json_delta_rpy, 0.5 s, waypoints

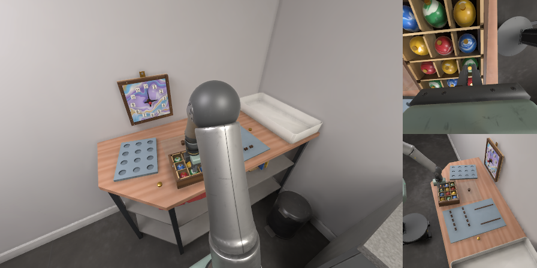R 480 -101 73, 0 2 -100, -99 11 0, 9. Camera 8 110 704, 69 -37 -62, -47 -88 0

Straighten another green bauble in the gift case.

{"arm": {"position": {"x": -0.3, "y": 0.7, "z": 0.1}, "rotation": {"roll": -4.0, "pitch": -0.1, "yaw": 0.0}, "grip": 0.07}}
